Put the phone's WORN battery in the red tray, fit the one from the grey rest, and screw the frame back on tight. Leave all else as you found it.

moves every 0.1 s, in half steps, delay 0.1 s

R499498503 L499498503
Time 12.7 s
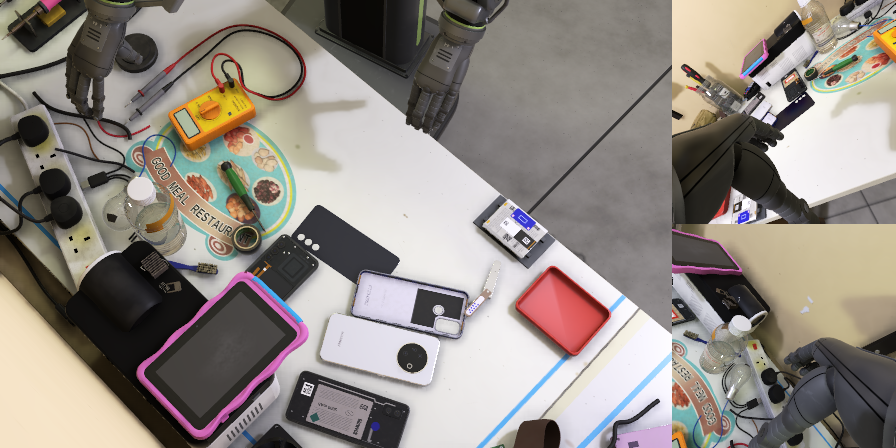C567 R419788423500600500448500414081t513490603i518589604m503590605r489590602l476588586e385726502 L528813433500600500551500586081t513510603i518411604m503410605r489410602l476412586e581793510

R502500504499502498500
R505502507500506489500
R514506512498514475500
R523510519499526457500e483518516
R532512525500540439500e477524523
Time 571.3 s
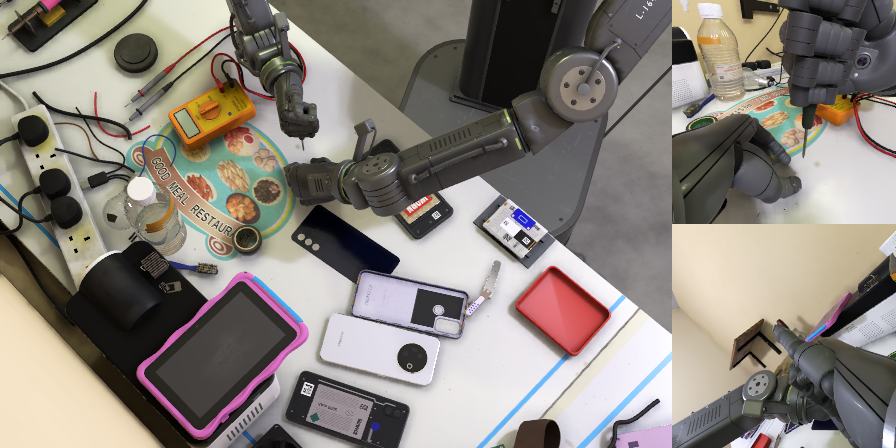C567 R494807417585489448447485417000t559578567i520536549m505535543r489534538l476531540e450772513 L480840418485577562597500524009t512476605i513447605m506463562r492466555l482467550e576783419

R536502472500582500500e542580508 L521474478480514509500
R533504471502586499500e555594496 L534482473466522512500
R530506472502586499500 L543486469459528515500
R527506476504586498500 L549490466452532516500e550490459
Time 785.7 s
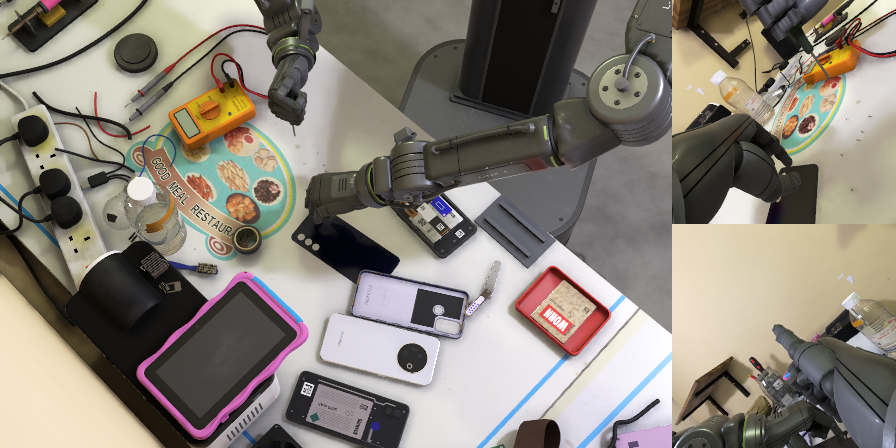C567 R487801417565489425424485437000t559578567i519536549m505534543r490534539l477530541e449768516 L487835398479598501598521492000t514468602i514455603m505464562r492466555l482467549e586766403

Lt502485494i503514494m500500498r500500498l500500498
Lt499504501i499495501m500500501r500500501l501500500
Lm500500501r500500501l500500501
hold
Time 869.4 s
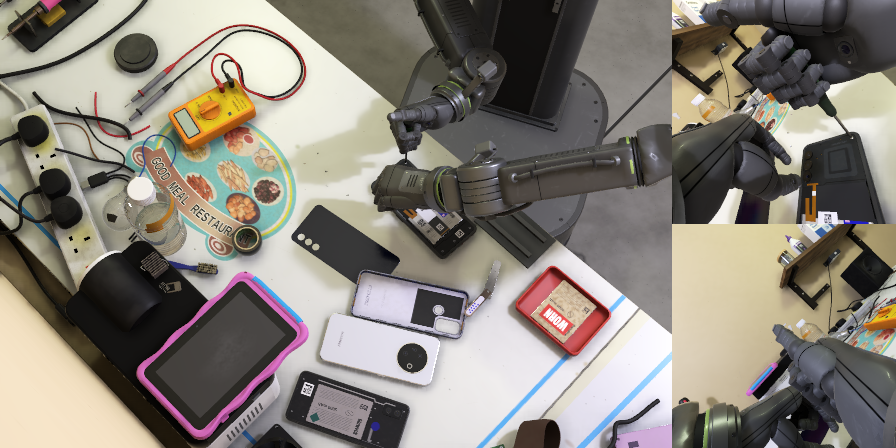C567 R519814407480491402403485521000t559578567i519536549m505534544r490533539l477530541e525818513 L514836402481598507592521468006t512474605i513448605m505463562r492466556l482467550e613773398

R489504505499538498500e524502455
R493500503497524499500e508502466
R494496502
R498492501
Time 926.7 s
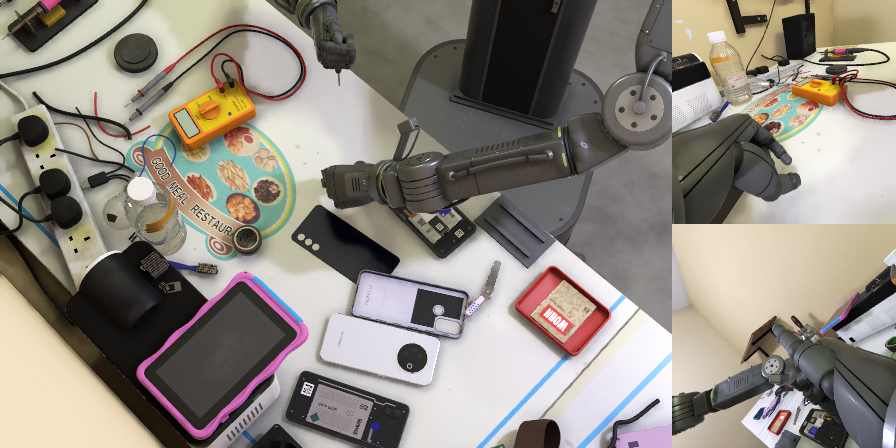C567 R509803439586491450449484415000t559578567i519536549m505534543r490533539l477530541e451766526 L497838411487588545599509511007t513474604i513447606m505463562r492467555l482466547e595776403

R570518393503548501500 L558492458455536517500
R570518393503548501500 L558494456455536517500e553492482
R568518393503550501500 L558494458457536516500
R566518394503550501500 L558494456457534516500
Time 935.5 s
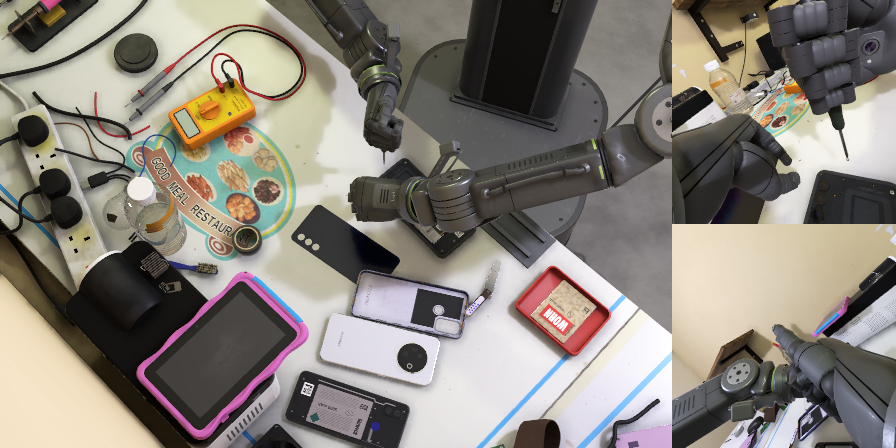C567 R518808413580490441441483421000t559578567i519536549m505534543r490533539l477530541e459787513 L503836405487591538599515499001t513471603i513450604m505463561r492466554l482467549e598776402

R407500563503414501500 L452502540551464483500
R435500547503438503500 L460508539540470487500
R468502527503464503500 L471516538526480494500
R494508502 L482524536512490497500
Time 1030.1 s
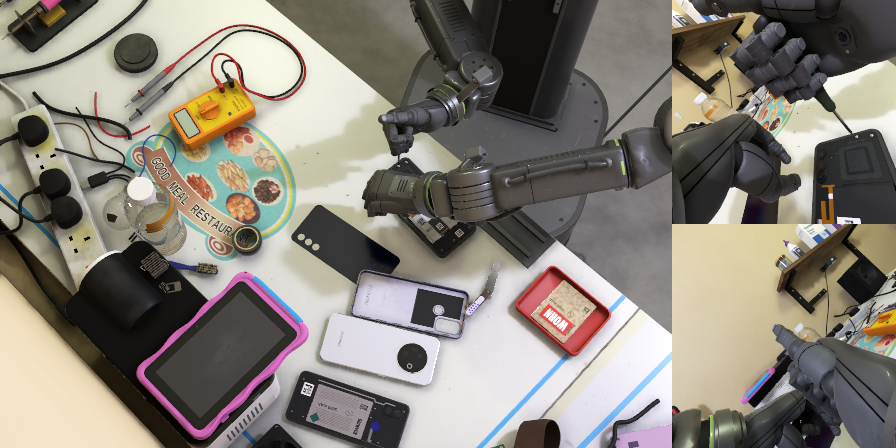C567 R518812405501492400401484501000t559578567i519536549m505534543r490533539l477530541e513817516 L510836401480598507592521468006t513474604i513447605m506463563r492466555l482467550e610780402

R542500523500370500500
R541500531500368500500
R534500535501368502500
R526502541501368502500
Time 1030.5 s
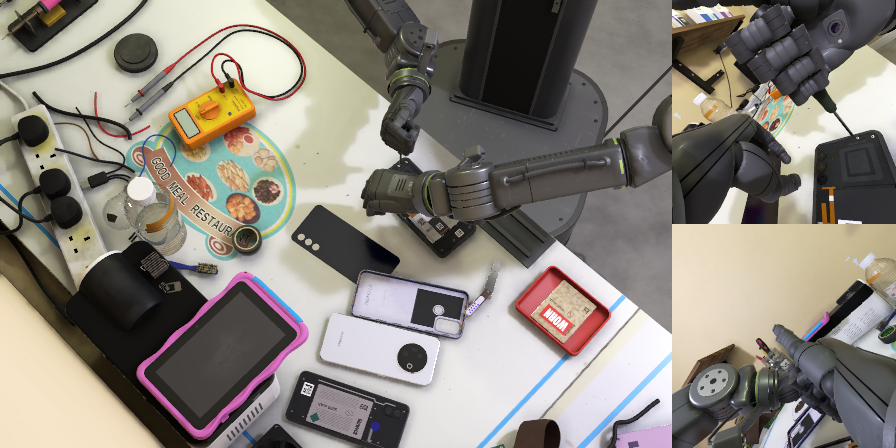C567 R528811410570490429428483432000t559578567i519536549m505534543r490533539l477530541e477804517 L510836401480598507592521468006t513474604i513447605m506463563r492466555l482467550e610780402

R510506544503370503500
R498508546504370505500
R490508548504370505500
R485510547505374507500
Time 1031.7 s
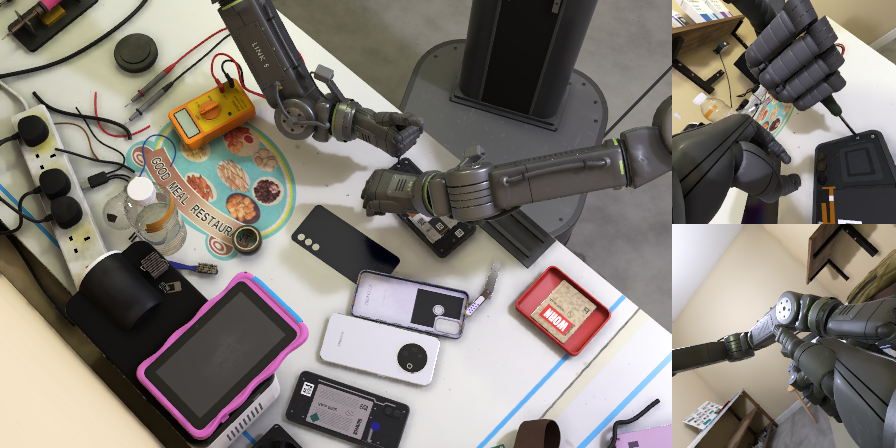C567 R529814425593493535534484407000t559578567i519536549m505534543r490533539l477530541e454777483 L510836401480598507592521468006t513474604i513447605m506463563r492466555l482467550e610780402

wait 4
R504500500
hold
hold
hold
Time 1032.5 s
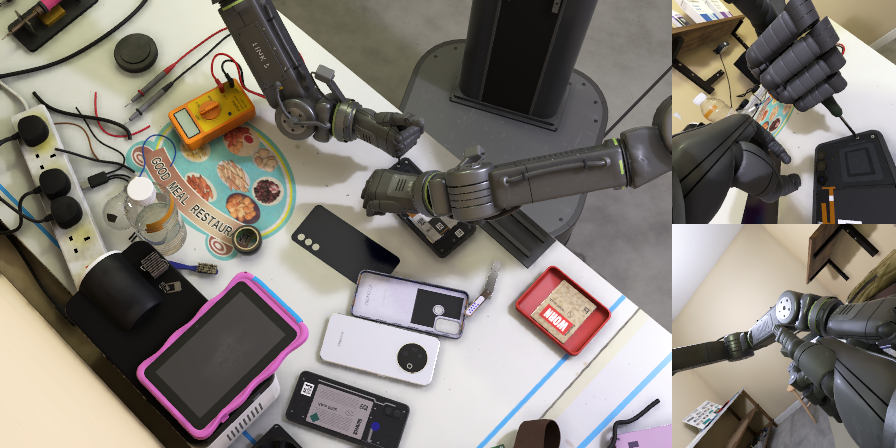C567 R529814425593493535534485407000t559578567i519536549m505534543r490533539l477530541e455777482 L510836401480598507592521468006t513474604i513447605m506463563r492466555l482467550e610780402

R500502500
R500504500
R501504497499508498500
R504504494499518498500
R505504491501530497500
R506504489501538497500
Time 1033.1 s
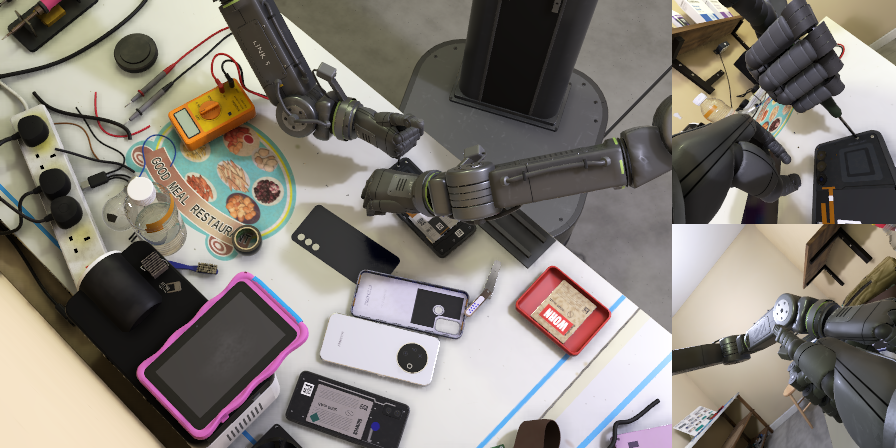C567 R529814424596493527525484405000t559578567i519536549m505534544r490533539l477530541e454778485 L510836401480598507592521468006t513474604i513447605m506463563r492466555l482467550e610780402

R505504487501544497500
R505504485501546497500
R505504485501548497500
R505504485501548497500
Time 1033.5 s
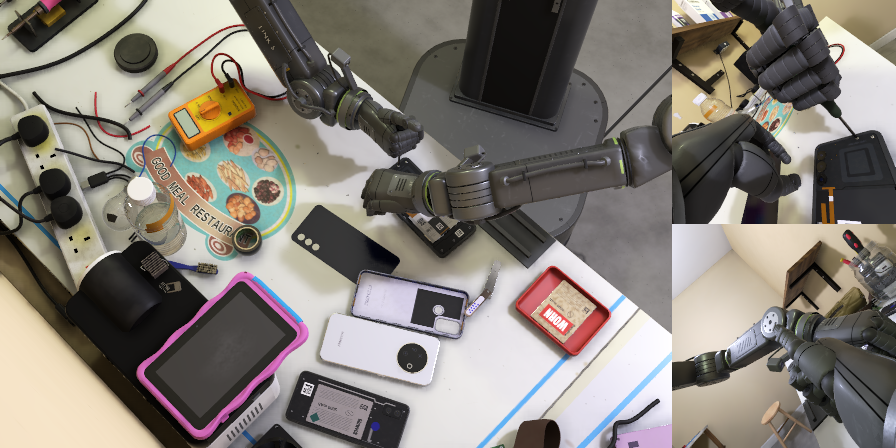C567 R530814420600493501500484401000t559578567i519536549m505534543r490533539l477530541e454781493 L510836401480598507592521468006t513474604i513447605m506463563r492466555l482467550e610780402

R503504486499548498500
R501504487499548498500e523538549
R501502487499548498500
R498502486501548497500
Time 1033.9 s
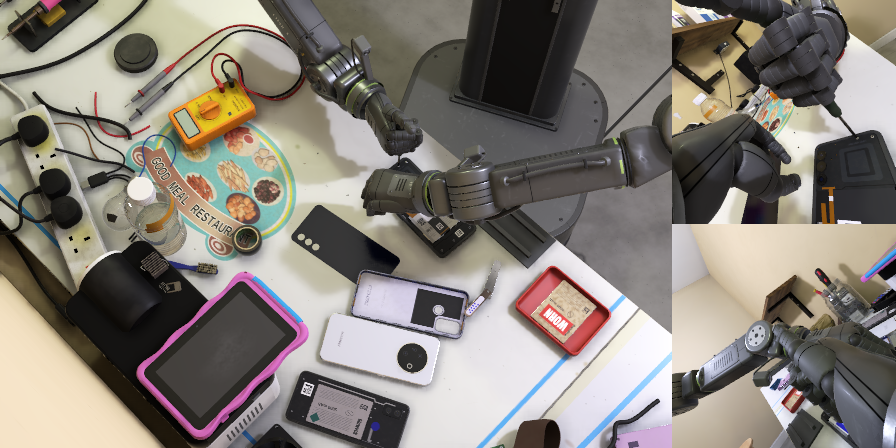C567 R530814417596493473472484405000t559578567i519536549m505534543r490533539l477530541e458787502 L510836401480598507592521468006t513474604i513447605m506463563r492466555l482467550e610780402

R498502486501548497500
R496502486499550498500
R496502484499554498500
R494502485499558498500
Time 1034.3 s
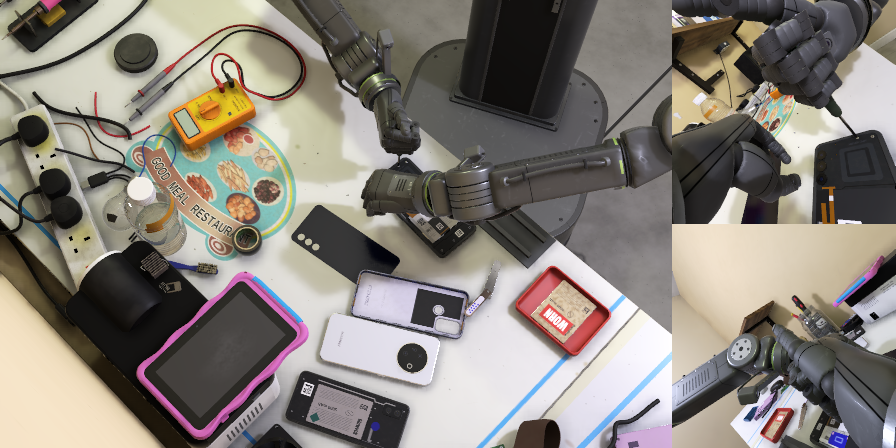C567 R529814413584493447446484417000t559578567i519536549m505534543r490533539l477530541e467797512 L510836401480598507592521468006t513474604i513447605m506463563r492466555l482467550e610780402

R491502484499562498500
R488502486499564498500
R486504486499566498500
R484504487501566497500e616552518
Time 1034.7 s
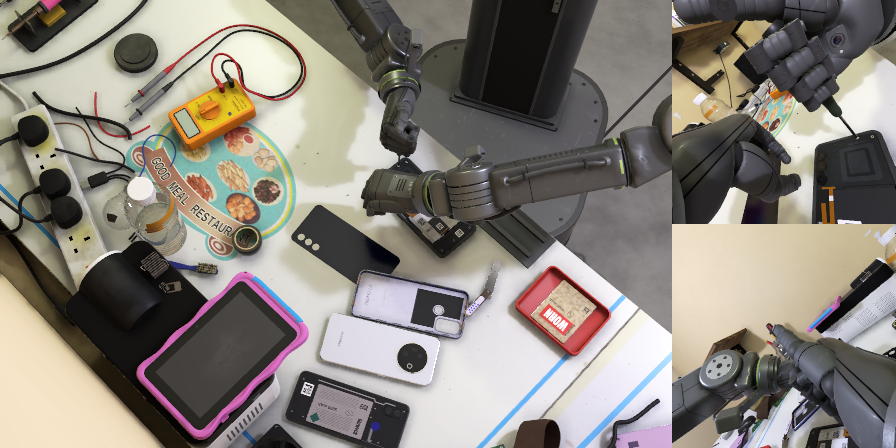C567 R526814409560493420421484442000t559578567i519536549m505534543r490533539l477530541e485808521 L510836401480598507592521468006t513474604i513447605m506463563r492466555l482467550e610780402

R482504488501566497500
R483504490501566497500
R482504493499566498500
R481504495499566498500
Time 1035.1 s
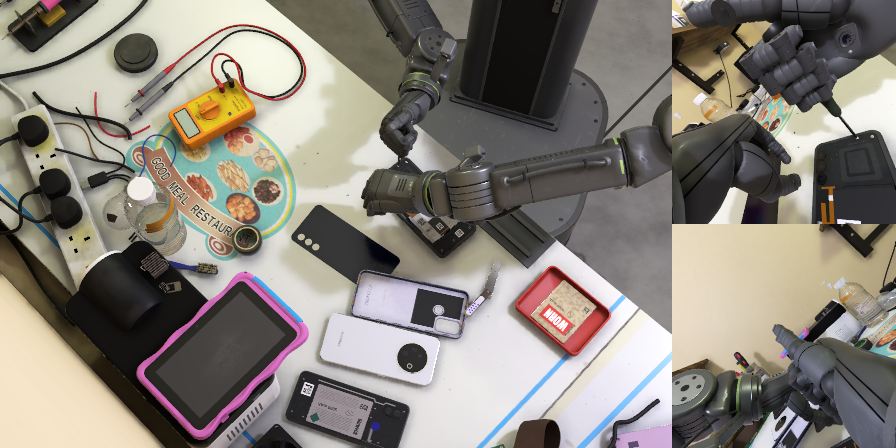C567 R522814406526493404404484475000t559578567i519536549m505534543r490533539l477530541e504815521 L510836401480598507592521468006t513474604i513447605m506463563r492466555l482467550e610780402

R481504497499566498500e597520462
R480504498499566498500e589516454
R480504500499562498500
R483502501499556498500
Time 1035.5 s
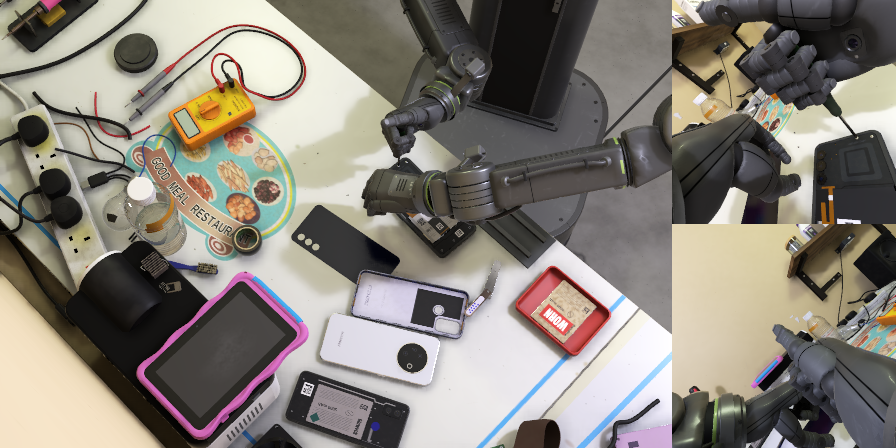C567 R517814405489493401402484512000t559578567i519536549m505534543r490533539l477530541e520818514 L510836401480598507592521468006t513474604i513447605m506463563r492466555l482467550e610780402

R486502504499548498500
R489502505497538499500e537500459
R493498503497524499500e517500469
R496494502e505500481
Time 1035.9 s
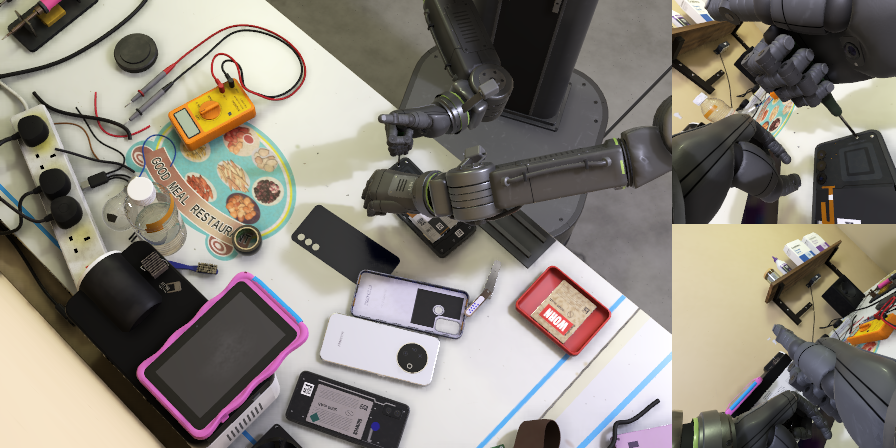C567 R514814406466493406408484535000t559578567i519536549m505534543r490533539l477530541e527818508 L510836401480598507592521468006t513474604i513447605m506463563r492466555l482467550e610780402

R498490501e502500490
R501488502
R501490502
hold
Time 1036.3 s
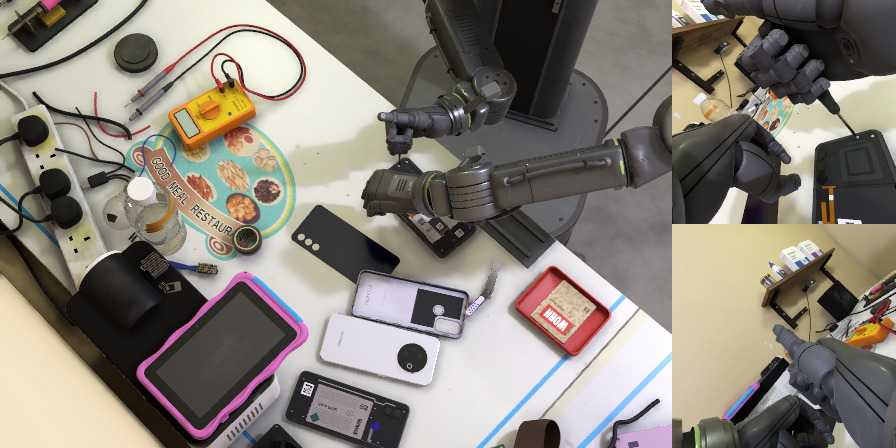C567 R514812406464493407408485537000t559578567i519536549m505534543r490533539l477530541e528818507 L510836401480598507592521468006t513474604i513447605m506463563r492466555l482467550e610780402

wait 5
R499498503
hold
hold
hold
R512498502500466500500
R524496501500428500500
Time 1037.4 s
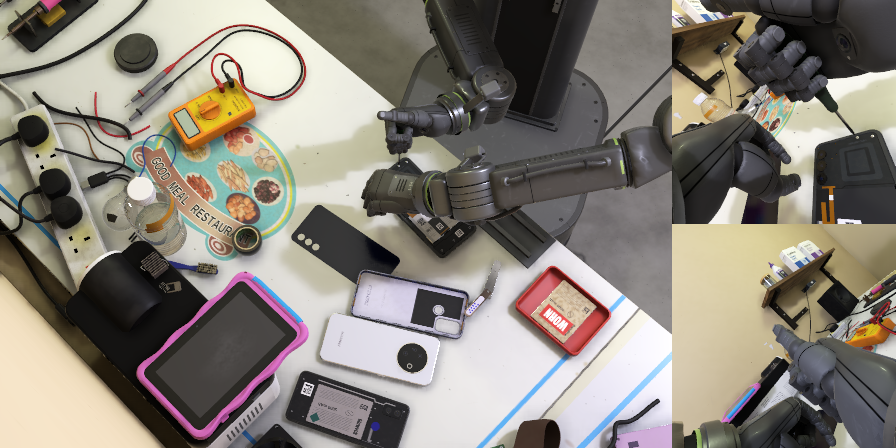C567 R514812406465493407408485536000t559578567i519536549m505534543r490533539l477530541e526818508 L510836401480598507592521468006t513474604i513447605m506463563r492466555l482467550e610780402

R535496505500402500500
R538498512500392500500e330470560
R538500519500390500500e315452539
R537500521500388500500
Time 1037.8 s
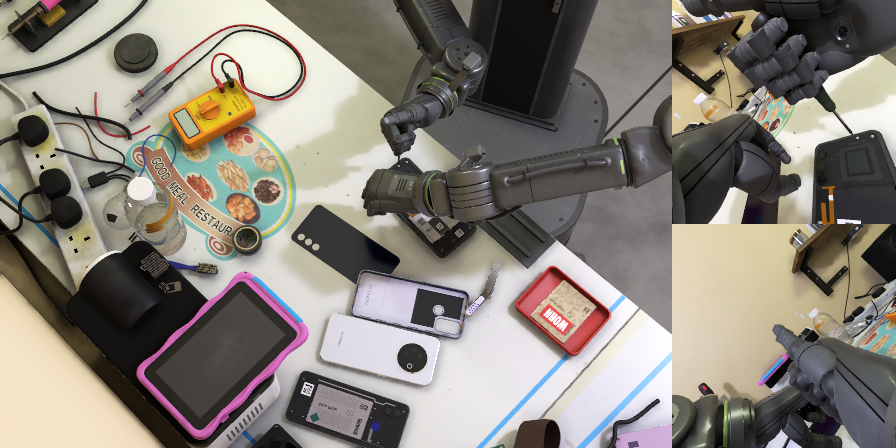C567 R521812406519492402403484482000t559578567i519536549m505534543r490533539l477530541e500814519 L510836401480598507592521468006t513474604i513447605m506463563r492466555l482467550e610780402

R532500525500388500500
R528500530500388500500
R521502535501390502500
R512504538502390504500
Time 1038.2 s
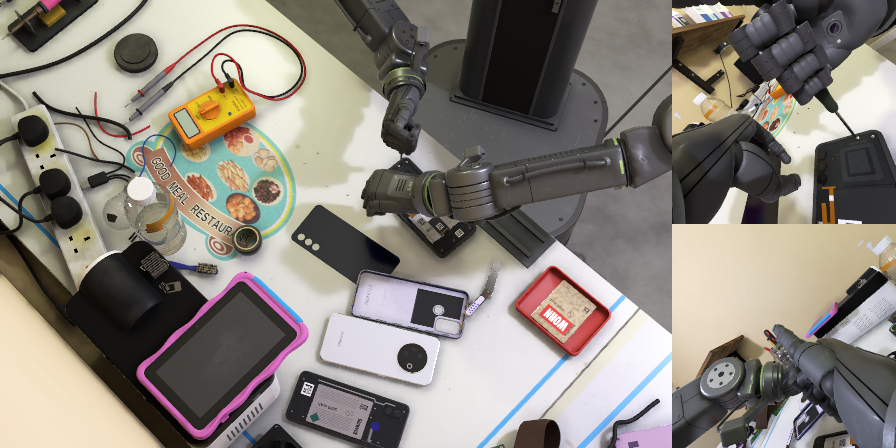C567 R529811411575490434434484427000t559578567i519536549m505534543r490533539l477530541e470799514 L510836401480598507592521468006t513474604i513447605m506463563r492466555l482467550e610780402

R504506540502390504500
R497508538503394503500
R495510530504424505500
R497508519504458505500
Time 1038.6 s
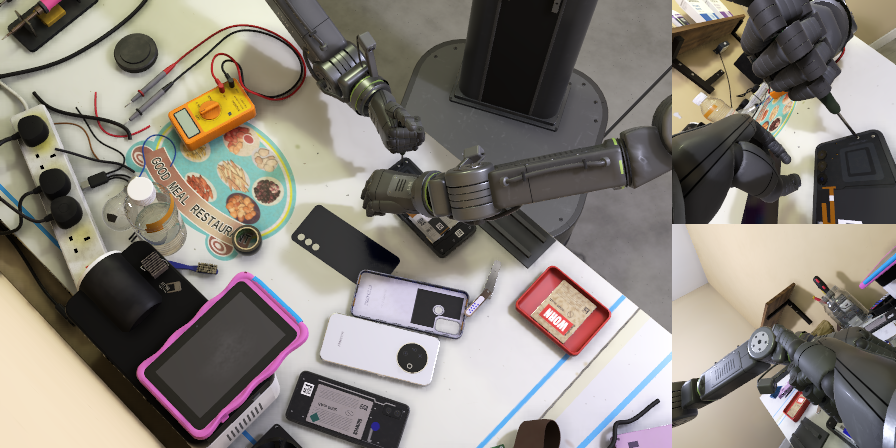C567 R531812419599491489488483402000t559578567i519536549m505534543r490533539l477530541e455782496 L510836401480598507592521468006t513474604i513447605m506463563r492466555l482467550e610780402

R499506509
R502504504501494502500
hold
R502502499
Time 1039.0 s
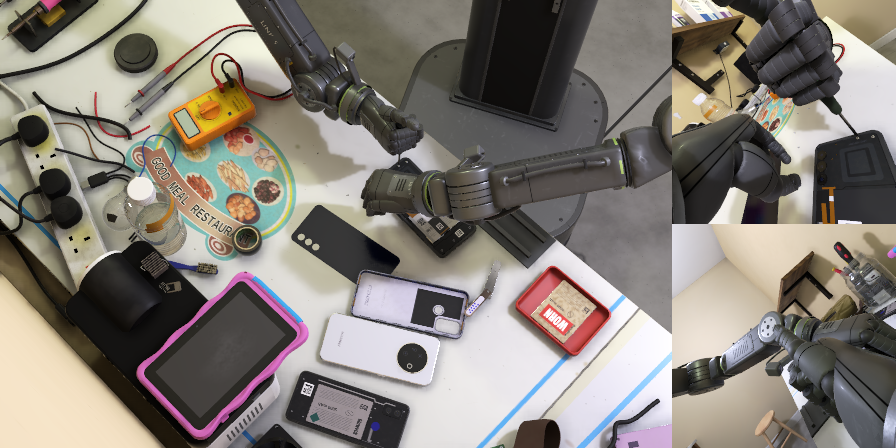C567 R530813421600492501499485401000t559578567i519536549m505534543r490533539l477530541e454781494 L510836401480598507592521468006t513474604i513447605m506463563r492466555l482467550e610780402

hold
hold
R503500501
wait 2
R501504502
R501508502
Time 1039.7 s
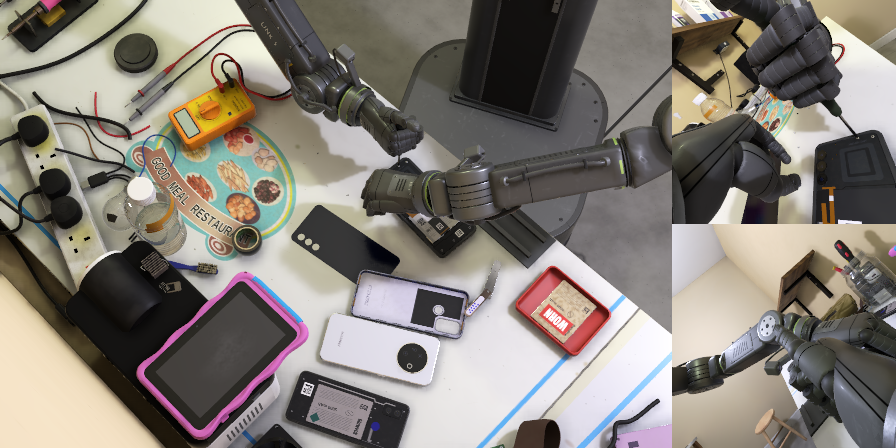C567 R530814420600493501500485401000t559578567i519536549m505534543r490533539l477530541e454781493 L510836401480598507592521468006t513474604i513447605m506463563r492466555l482467550e610780402

R500508500500508500500
R500506496500518500500
R501506491499530498500
R499506487501540497500
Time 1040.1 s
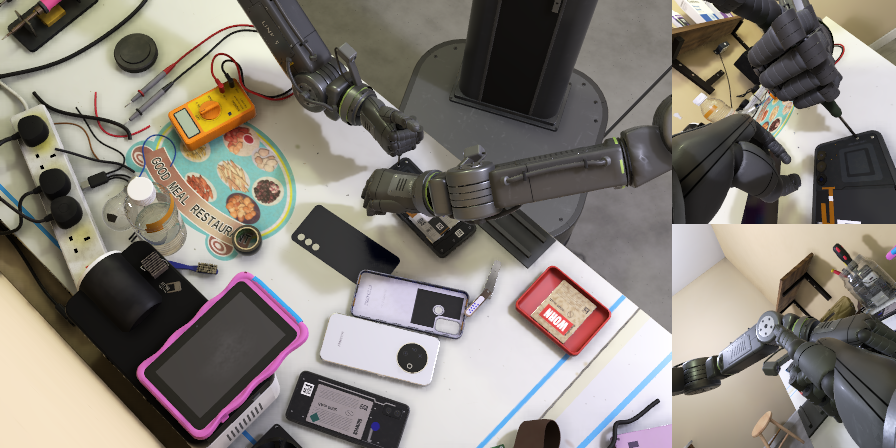C567 R530814420600494495494484401000t559578567i519536549m505534544r490533539l477530541e455782496 L510836401480598507592521468006t513474604i513447605m506463563r492466555l482467550e610780402

R499506487501544497500
R498506486501546497500
R498506486499546498500e535546548
R496506486499548498500e542550549
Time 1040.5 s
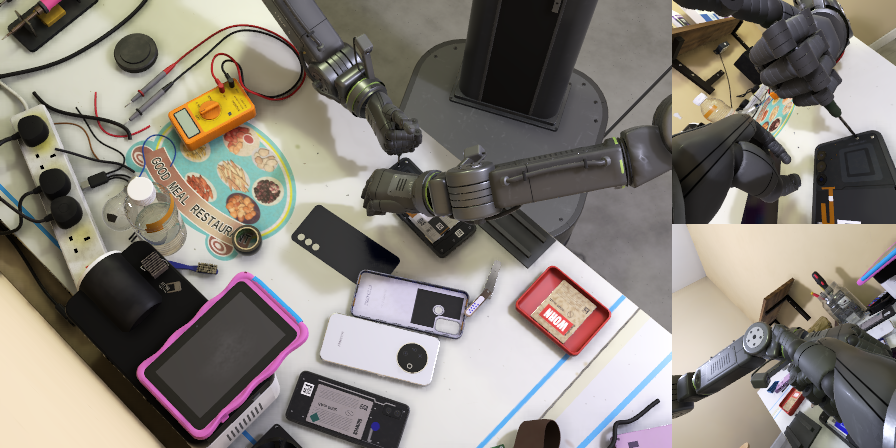C567 R530814416595494470470484406000t559578567i519536549m505534544r490533539l477530541e459789505 L510836401480598507592521468006t513474604i513447605m506463563r492466555l482467550e610780402

R496504486501548497500
R495504487501548497500
R493504488499548498500
R494504490499548498500
